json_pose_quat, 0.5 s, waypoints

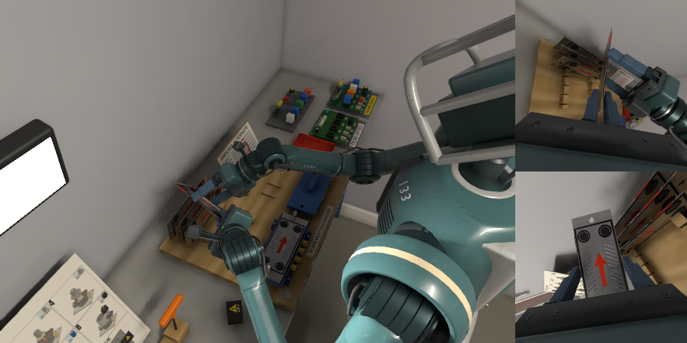R 547 113 194, 52 58 -63, -13 -67 -73, 76. L 470 144 207, 70 -51 -50, -5 -73 68, 10. Base. Camera 69 565 946, 41 -57 -71, -80 -60 2
{"right": {"position": [0.547, 0.113, 0.194], "rotation": [0.369, -0.887, 0.167, -0.223], "gripper": 0.076}, "left": {"position": [0.470, 0.144, 0.207], "rotation": [0.345, 0.859, 0.118, 0.359], "gripper": 0.010}, "base": [0.000, 0.000, 0.000]}

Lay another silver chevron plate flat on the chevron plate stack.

{"right": {"position": [0.525, 0.087, 0.197], "rotation": [0.371, -0.899, 0.051, -0.228], "gripper": 0.066}, "left": {"position": [0.442, 0.186, 0.227], "rotation": [0.317, 0.887, 0.035, 0.334]}}
